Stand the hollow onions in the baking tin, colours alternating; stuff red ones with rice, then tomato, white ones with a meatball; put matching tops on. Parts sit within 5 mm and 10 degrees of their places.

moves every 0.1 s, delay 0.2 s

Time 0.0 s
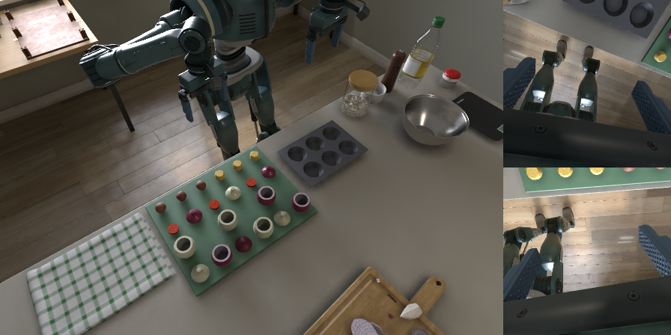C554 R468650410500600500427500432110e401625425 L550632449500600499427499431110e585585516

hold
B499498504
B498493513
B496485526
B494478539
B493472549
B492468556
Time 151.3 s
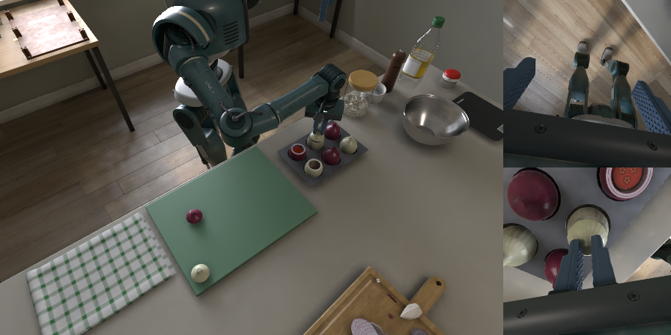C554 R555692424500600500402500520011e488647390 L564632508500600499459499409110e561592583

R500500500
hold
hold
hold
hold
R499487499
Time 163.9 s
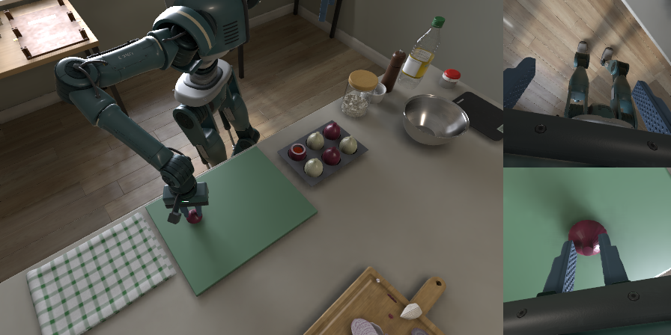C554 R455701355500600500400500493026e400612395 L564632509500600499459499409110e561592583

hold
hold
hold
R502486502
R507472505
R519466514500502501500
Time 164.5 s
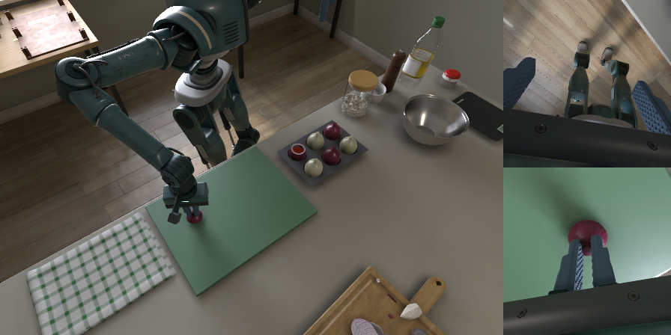C554 R455701355500600500400500493011e400612395 L564632508500600499459499409110e561592583

R532469524500503501500e503506496
R541477530500504501500
R545485532500504500500
R546492534500504500500
R546495535500504500500
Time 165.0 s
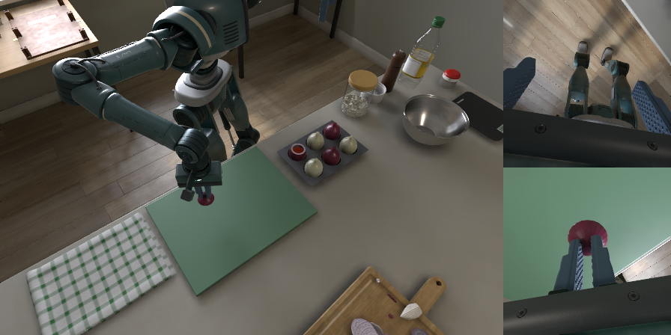C554 R467687364500600500400500497011e401613394 L564632509500600499459499409110e561592583

R546498534500504501500
R546499534500504500500
R547500534500504500500
R546500534500504500500
R547500534500504500500
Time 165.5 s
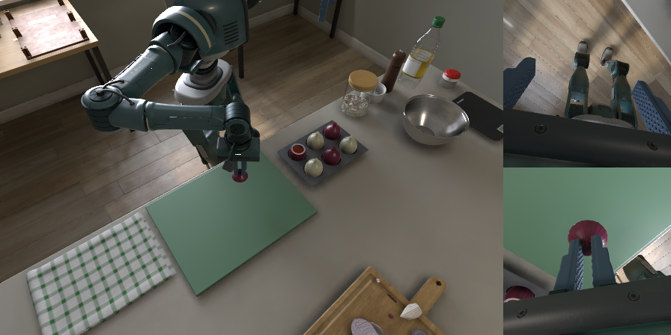C554 R492684381500600500400500505011e417624382 L564632508500600499459499409110e561592583

R547500534500504500500e559525494
R547500534500504500500
R547501534500503500500
R545502532500503500500
R541502530500504499500
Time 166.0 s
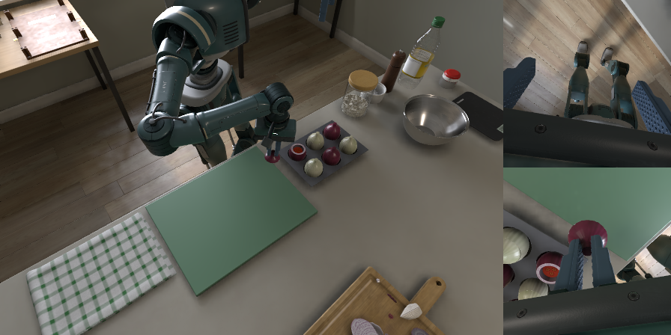C554 R518684399499600500401499512011e447638377 L564632508501600499459499409110e561592583

R532503523499504499500
R522504516500504499500
R511504508
R503502503500501500500
hold
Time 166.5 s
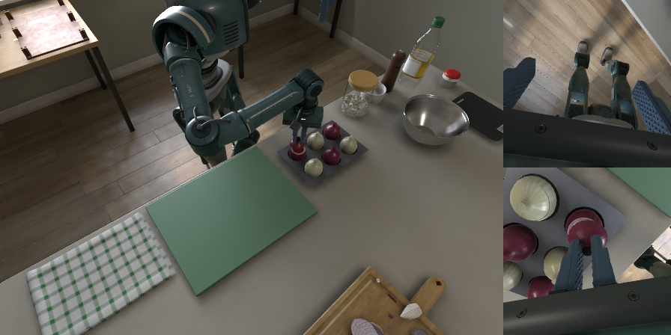C554 R537686412499600500402499519011e470645381 L564632509500600499459499409110e561592583

hold
R500509499
R501517499
R501519499
R501513500
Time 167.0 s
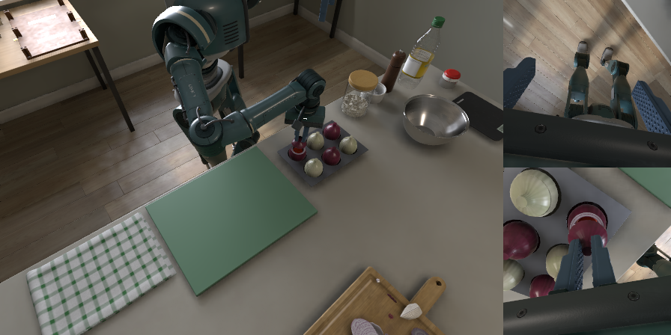C554 R538688412499600500402500520011e471645381 L564632509500600499459499409110e561592583

R500507500
R500502500500500500510
hold
hold
hold
hold
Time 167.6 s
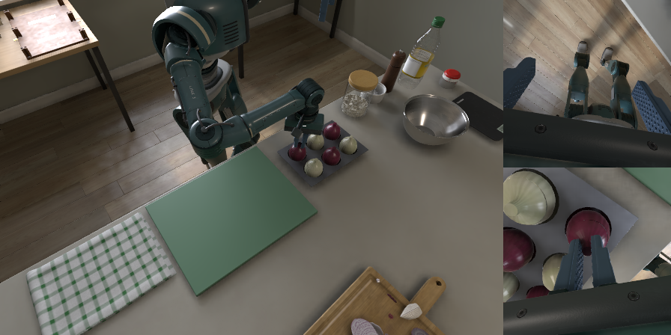C554 R538694412499600500402499520011e470648382 L564632509500600499459499409110e561592583

hold
hold
hold
R499490500
R499478501500500500540
R498465503500500500540
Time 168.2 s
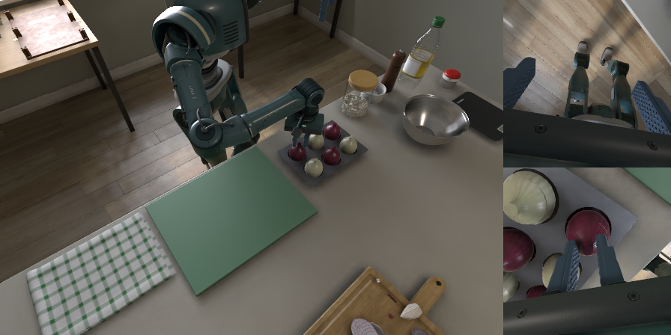C554 R538694412499600500402499520021e470647382 L564632509500600499459499409110e561592583

R495458506500500500540e503475495
R490457511500500500540e501462493
R485460515e499460494
R481470520e500474498
R480480523e498483498
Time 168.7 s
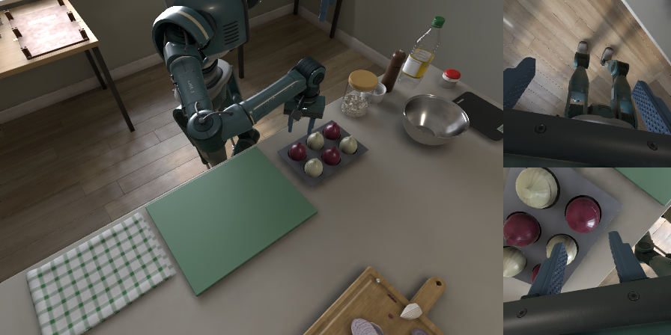C554 R536676415500600500402500520052e471637380 L564632508500600499459499409110e561592583

R483490520e500486500
R487496514e498490499
R493499508e501497501
Re500499500
hold
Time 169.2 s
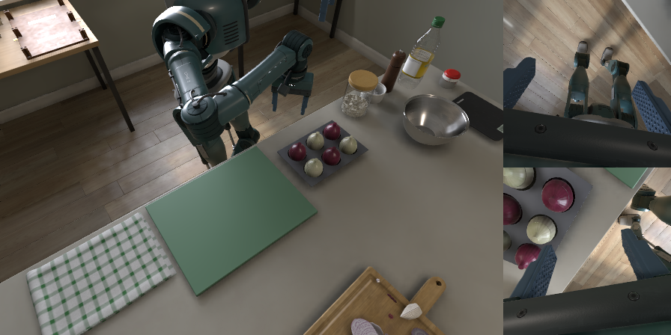C554 R528666425500600500402500520074e471627379 L564632509500600499459499409110e561592583

hold
hold
hold
hold
hold
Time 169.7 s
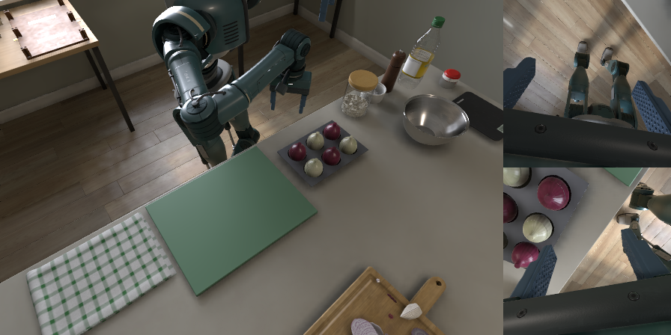C554 R527666426500600500402500520074e470627379 L564632509500600499459499409110e561592583

hold
hold
hold
hold
hold
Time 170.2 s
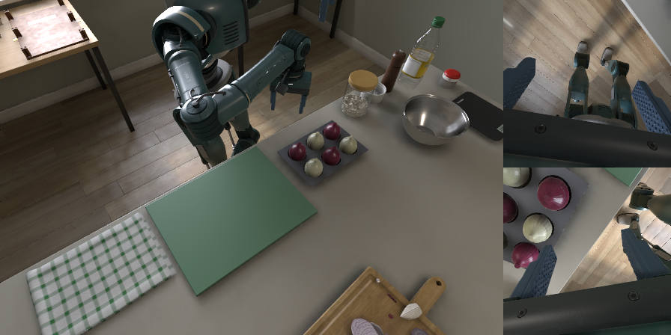C554 R527666426500600500402500520074e470627379 L564632509500600499459499409110e561592583

done
